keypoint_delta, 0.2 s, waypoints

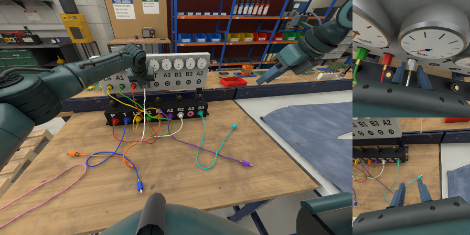R 305 154 394, -20 85 49, 92 -1 39, 32. L -163 260 581, -9 81 59, 99 0 15, 31. Base. Camera 455, 0 63 78, 100 0 0

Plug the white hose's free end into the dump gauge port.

R500500500 L500500500503500501494500499
